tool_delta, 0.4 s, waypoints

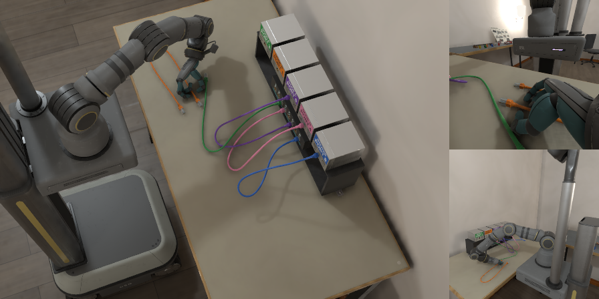R -64 1549 969, 36 69 -63, -87 0 -50, 14, tips 14 21 90, 15 58 92, 5 36 62. Base. Camera 2351, 2 89 45, 100 -2 0

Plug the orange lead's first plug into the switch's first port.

R515500517500500500501t500501500i500500500m500500500 B500500500
